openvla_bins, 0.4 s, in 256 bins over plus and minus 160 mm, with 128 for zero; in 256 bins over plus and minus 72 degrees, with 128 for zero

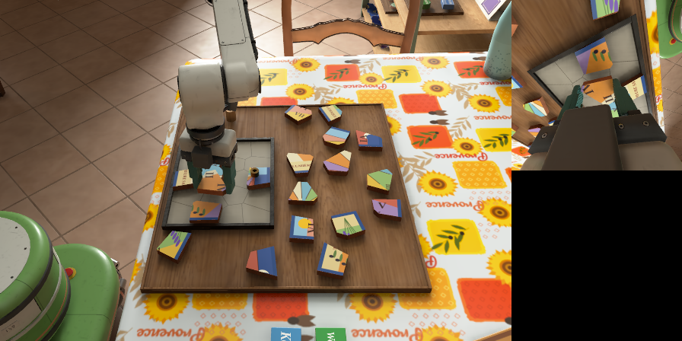R -82 24 1011, 5 73 68, -96 -15 23, 57. Base. Camera 759, -4 -74 -68

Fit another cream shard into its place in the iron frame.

126 136 130 128 129 128 128 128 128 128
